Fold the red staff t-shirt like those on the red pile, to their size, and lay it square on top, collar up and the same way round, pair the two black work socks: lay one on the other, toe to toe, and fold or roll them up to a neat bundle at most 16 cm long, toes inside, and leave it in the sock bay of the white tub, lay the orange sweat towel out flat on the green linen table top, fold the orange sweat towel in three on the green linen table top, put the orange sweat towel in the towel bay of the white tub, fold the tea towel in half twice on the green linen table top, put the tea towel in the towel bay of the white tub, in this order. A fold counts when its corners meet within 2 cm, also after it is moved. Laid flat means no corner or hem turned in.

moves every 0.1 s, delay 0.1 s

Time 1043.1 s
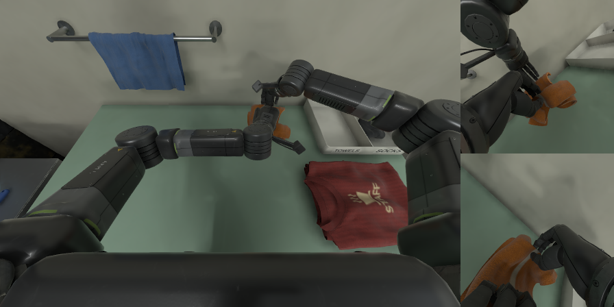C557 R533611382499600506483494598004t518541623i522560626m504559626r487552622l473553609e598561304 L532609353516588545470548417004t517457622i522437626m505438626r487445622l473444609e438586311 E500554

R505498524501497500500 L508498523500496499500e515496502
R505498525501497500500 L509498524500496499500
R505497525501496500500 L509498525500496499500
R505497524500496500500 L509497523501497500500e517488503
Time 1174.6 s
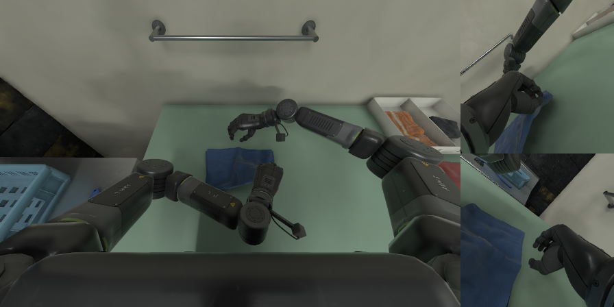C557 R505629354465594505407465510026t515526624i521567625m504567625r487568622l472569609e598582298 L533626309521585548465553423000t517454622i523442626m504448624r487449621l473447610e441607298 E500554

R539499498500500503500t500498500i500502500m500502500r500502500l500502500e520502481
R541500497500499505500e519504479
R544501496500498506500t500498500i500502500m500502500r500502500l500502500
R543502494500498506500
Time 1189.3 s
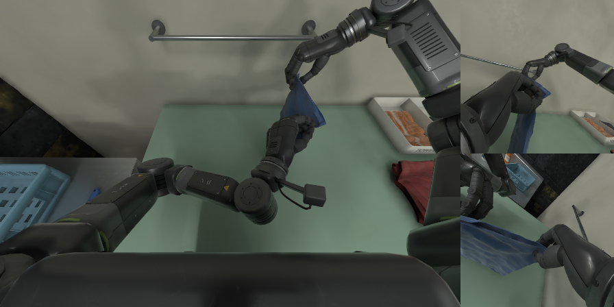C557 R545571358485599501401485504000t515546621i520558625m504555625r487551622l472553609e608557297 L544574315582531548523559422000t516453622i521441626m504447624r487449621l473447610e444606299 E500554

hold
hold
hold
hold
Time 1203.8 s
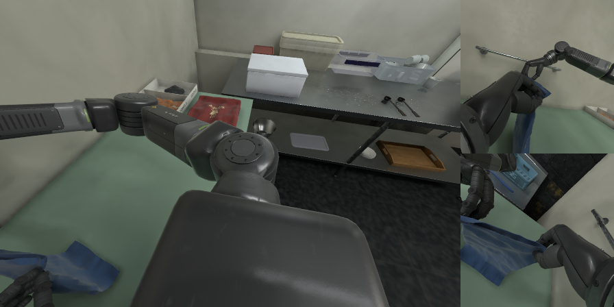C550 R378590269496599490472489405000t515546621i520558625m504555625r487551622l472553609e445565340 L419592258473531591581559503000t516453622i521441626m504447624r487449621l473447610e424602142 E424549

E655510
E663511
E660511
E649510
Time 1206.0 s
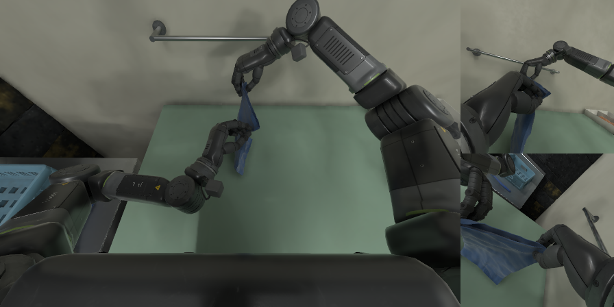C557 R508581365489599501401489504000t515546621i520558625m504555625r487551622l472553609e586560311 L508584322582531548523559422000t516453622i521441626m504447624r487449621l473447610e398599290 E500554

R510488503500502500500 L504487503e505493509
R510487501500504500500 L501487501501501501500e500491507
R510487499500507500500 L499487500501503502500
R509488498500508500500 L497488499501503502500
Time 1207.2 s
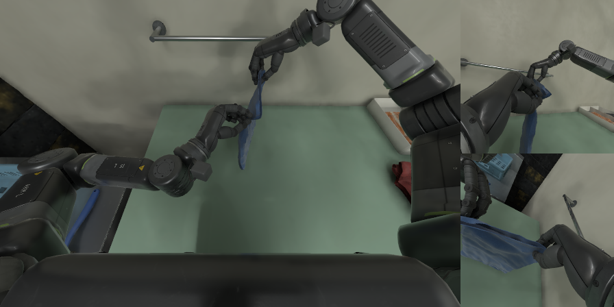C557 R520572365489599504405489530000t515546621i520558625m504555625r487551622l472553609e597554305 L507574324584536541511563423000t516453622i521441626m504447624r487449621l473447610e392587294 E500554

R512498492500511500500 L495498499501504503500
R512498491500511500500 L495498499502504503500
R511499490500511500500 L495498499502504503500
R510498490500511500500 L495498500502504503500
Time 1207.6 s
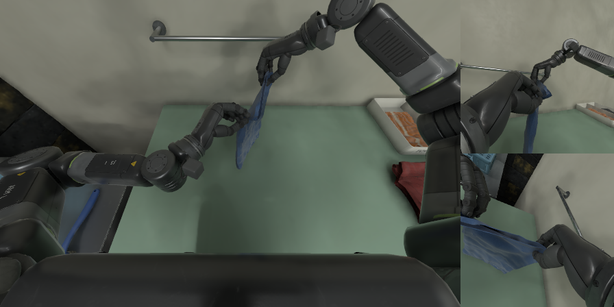C557 R525572362490599505412489546000t515546621i520558625m504555625r487551622l472553609e603554301 L505574324585538537503565424000t516453622i521441626m504447624r487449621l473447610e388584292 E500554

R510499490500511500500 L495499500501504503500
R511499489500512500500e514494487 L495499499502504503500
R510499488500512499500 L495499499502505504500
R510498486500512499500 L495499499502505504500
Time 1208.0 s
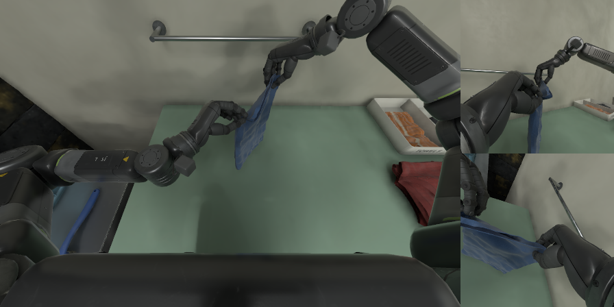C557 R529572358492599507420489559000t515546621i520558625m504555625r487551622l472553609e609553296 L503574324585541533497567426000t516453622i521441626m504447624r487449621l473447610e384580290 E500554

R509498486500512500500 L495498499502504503500
R509499485499512500500 L495498499502504503500
R508499485499512500500 L495499500501504503500
R507499485500512500500 L495499500501505503500e491486495
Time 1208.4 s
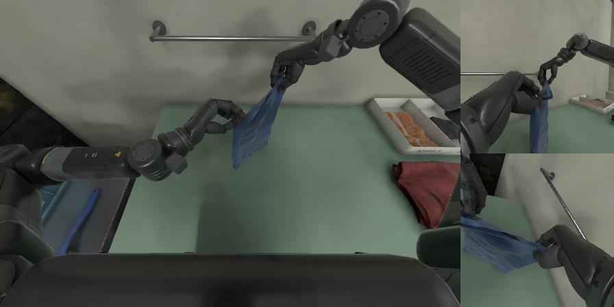C557 R533571353493599507430490571000t515546621i520558625m504555625r487551622l472553609e613552291 L502574324585544529489568428000t516453622i521441626m504447624r487449621l473447610e380576288 E500554

R506499485500512500500 L494499500502505503500
R506499484500512499500 L494498499502505504500
R505499483500512499500 L495499499502504504500
R505499483500511499500 L495499499502504503500
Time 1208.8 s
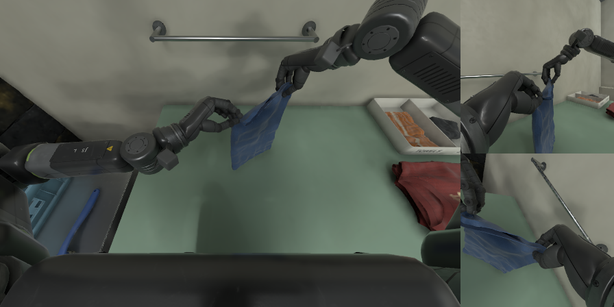C557 R535572348494599508441490580000t515546621i520558625m504555625r487551622l472553609e617551287 L500574324585547525482569430000t516453622i521441626m504447624r487449621l473447610e377572285 E500554

R504499483500511500500 L495499500502504503500
R503499483499511500500 L495499500502504503500
R502499483500511500500 L496499500501504503500
R501500484500511500500 L495500499501504503500
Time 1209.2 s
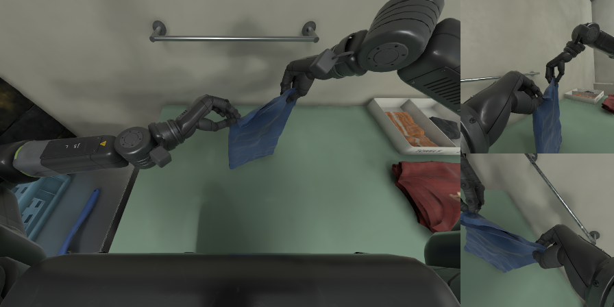C557 R537572341496600509455490589000t515546621i520558625m504555625r487551622l472553609e619550285 L498574324584550521475570433000t516453622i521441626m504447624r487449621l473447610e375569283 E500554

R500500484500510500500 L495499500501504503500
R500500485499510499500 L496499499502504503500
R499499485499509499500 L496499500502504503500
R499499486500509500500 L496500500501503502500
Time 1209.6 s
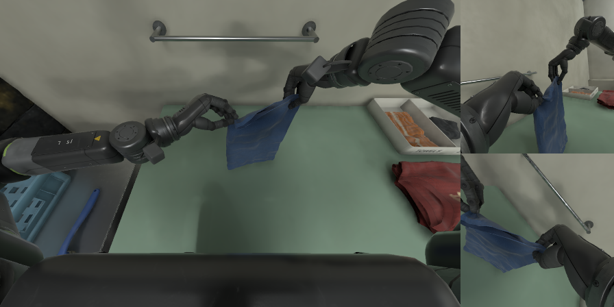C557 R537572335498600509468491594000t515546621i520558625m504555625r487551622l472553609e619548284 L496574324583553517468570436000t516453622i521441626m504447624r487449621l473447610e373566282 E500554

R499500486500508500500 L496499500501503502500
R499500487500508500500 L497499499501503502500
R499500487500508500500e497493503 L497499500501503503500
R499499488500508500500 L497500500501503502500
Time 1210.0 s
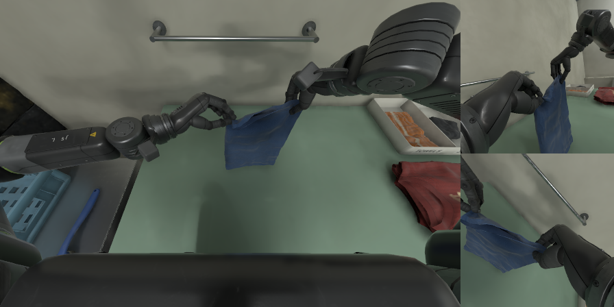C557 R537572330498600510479490597000t515546621i520558625m504555625r487551622l472553609e618547285 L495574324582555515464570438000t516453622i521441626m504447624r487449621l473447610e372564281 E500554

R499499489500507499500 L497499500501503502500
R498500489499506499500 L497499499501503502500
R498500490500506500500 L497499500501502502500
R498499491500505500500 L498500500501502501500
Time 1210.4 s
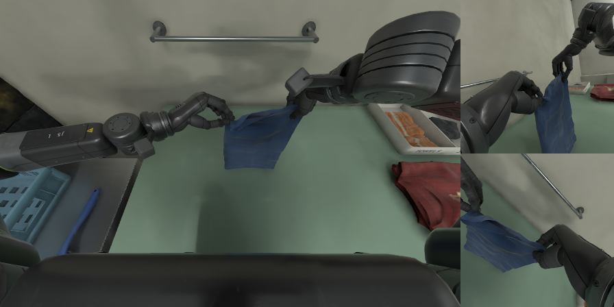C557 R536572326500600509487491599000t515546621i520558626m504555625r487551622l472553609e616545287 L494575324581558512460570441000t516453622i521441626m504447624r487449621l473447610e371562280 E500554

R499499494500504500500 L499500500501501501500
hold
hold
L500499499
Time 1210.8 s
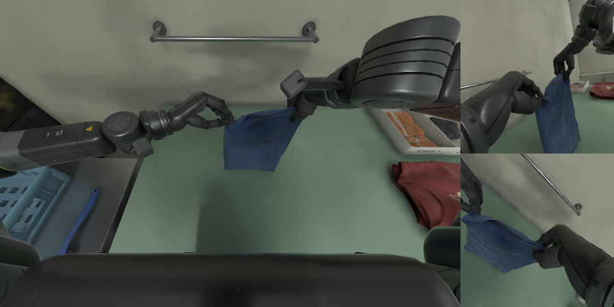C557 R536572324500600510492490599000t515546621i520558626m504555625r487551622l472553609e615544289 L494575324580558512458570442000t516453622i521441626m504447625r487449621l473447610e371561280 E500554

hold
hold
hold
hold
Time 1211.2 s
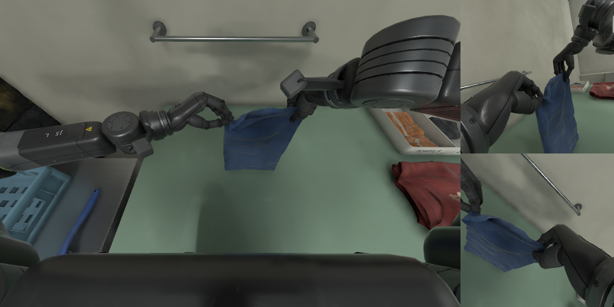C557 R536572324500600509492491599000t515546621i520558626m504555625r487551622l472553609e615544289 L494575324580558512458570442000t516453622i521441626m504447625r487449621l473447610e371561280 E500554

hold
B497498500
B490493500
B482487500
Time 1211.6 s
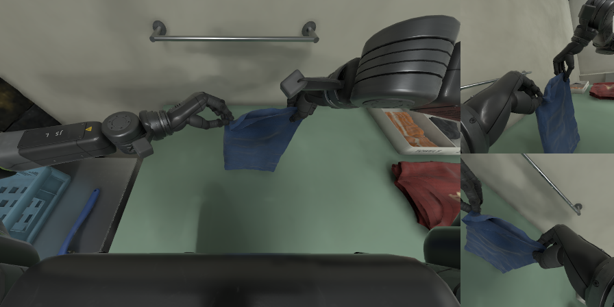C557 R536572324500600509492491599000t515546621i520558626m504555625r487551622l472553609e615544288 L494575324580558512458570442000t516453622i521441626m504447625r487449621l473447610e371561279 E500554

B474482500
B466477500
B460473500
B454469500
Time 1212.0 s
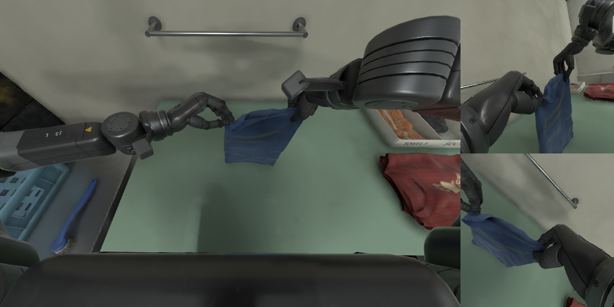C557 R536572324500600509492491599000t515546621i520558626m504555625r487551622l472553609e614544290 L494575323580558512458570442000t516453622i521441626m504447625r487449621l473447610e370561281 E500554

B450466500
B447464500
B444462500
B441460500
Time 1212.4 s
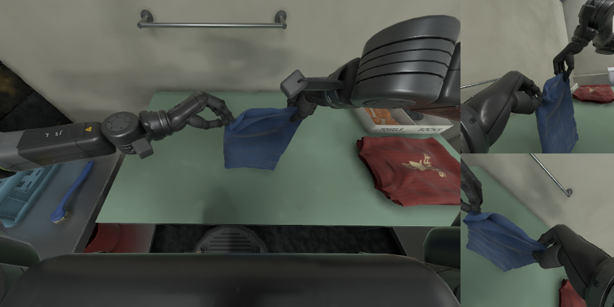C557 R536572324500600509492491599000t515546621i520558626m504555625r487551622l472553609e615544288 L494575324580558512458570442000t516453622i521441626m504447625r487449621l473447610e371561279 E500554

B440459500
B441460500
B443461500
B446463500
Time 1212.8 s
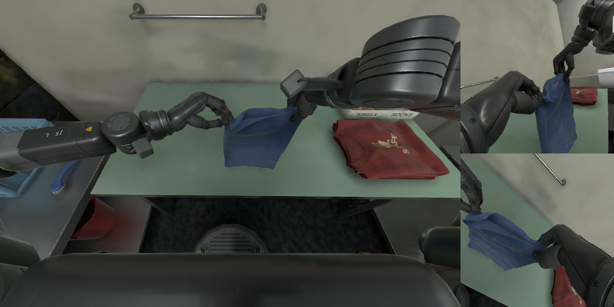C556 R536572325500600509492491599000t515546621i520558626m504555625r487551622l472553609e615544289 L493575324580558512458570442000t516453622i521441626m504447625r487449621l473447610e371561280 E500554

B450466500
B455470500
B460473500
B467477500
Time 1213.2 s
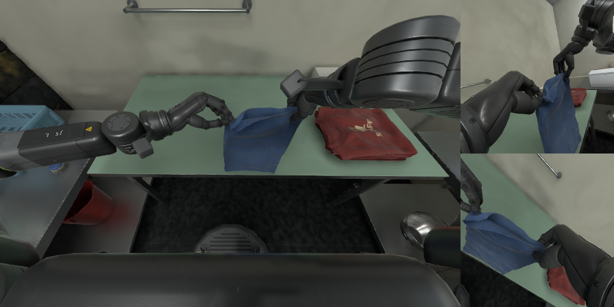C556 R536572325500600510492490599000t515546621i520558626m504555625r487551622l472553609e613544291 L493575324580558512458570442000t516453622i521441626m504447625r487449621l473447610e369561282 E500554

B474482500
B481487500
B489493500
hold
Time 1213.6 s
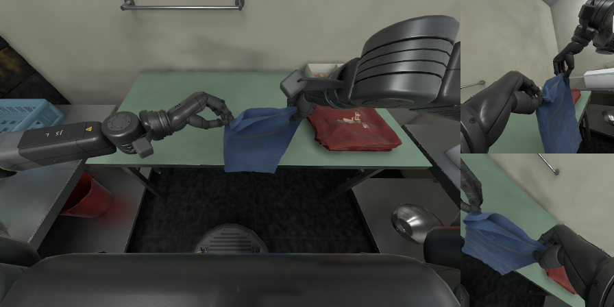C556 R536572325500600510492490599000t515546621i520558626m504555625r487551622l472553609e614544290 L493575324580558512458570442000t516453622i521441626m504447625r487449621l473447610e370561281 E500554

hold
hold
hold
hold
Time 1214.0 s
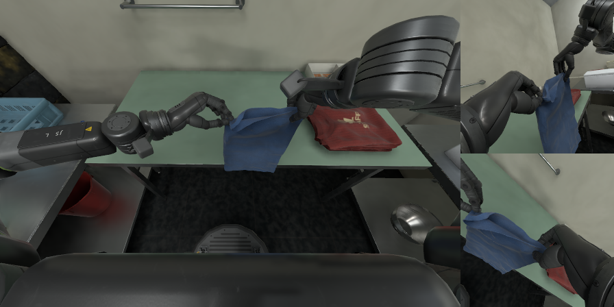C557 R536572324500600509492491599000t515546621i520558626m504555625r487551622l472553609e615544288 L494575324580558512458570442000t516453622i521441626m504447625r487449621l473447610e371561279 E500554

hold
hold
hold
hold
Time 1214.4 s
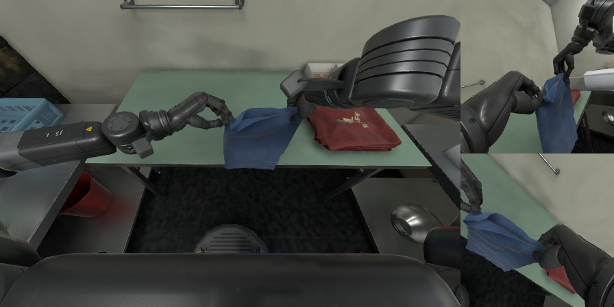C557 R536572324500600509492491599000t515546621i520558626m504555625r487551622l472553609e615544289 L494575324580558512458570442000t516453622i521441626m504447625r487449621l473447610e371561280 E500554

hold
hold
hold
hold
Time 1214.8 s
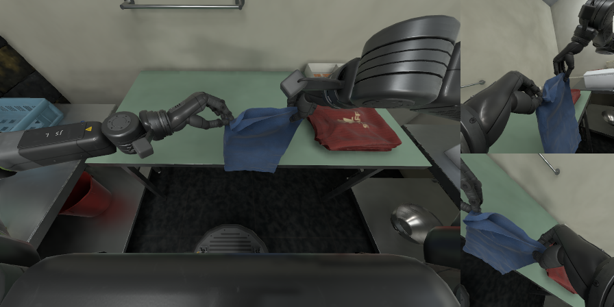C557 R536572324500600509492491599000t515546621i520558626m504555625r487551622l472553609e615544289 L494575324580558512458570442000t516453622i521441626m504447625r487449621l473447610e371561280 E500554

hold
hold
hold
R500502499499500500500 L500502499
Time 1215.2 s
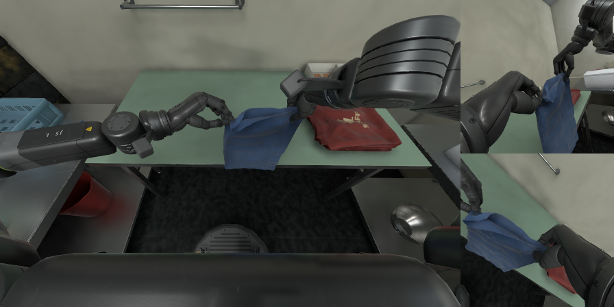C557 R536572324500600509492491599000t515546621i520558626m504555625r487551622l472553609e615544289 L494575324580558512458570442000t516453622i521441626m504447625r487449621l473447610e371561280 E500554

R500505498498501500500 L500505498
R500510497497501500500 L500510497
R501515496495502500500 L501515496
R501519496494502499500 L501520496500501500500
